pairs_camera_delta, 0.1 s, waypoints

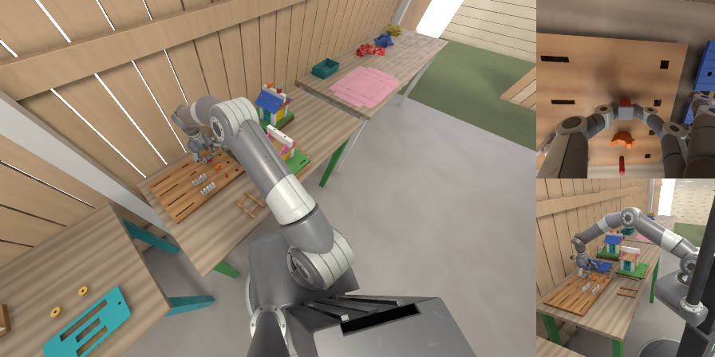R -323 -112 971, 5 49 87, 70 -64 32, 13, tips 0 -20 175, 30 107 170, 0 16 177, -30 107 169. Base. Camera 813, 0 -54 -84

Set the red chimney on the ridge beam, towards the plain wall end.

position x=+13 y=-19 z=-26 rotation rx=+0.0 ry=+0.3 rz=+0.4 grip=-13 thumb thumb_x=+0 thumb_y=+26 thumb_z=-12 index index_x=+0 index_y=-8 index_z=+5 middle middle_x=+0 middle_y=-39 middle_z=-22 ring ring_x=+0 ring_y=-8 ring_z=+5 | base forward=+0 left=+0 turn_left=+0.0
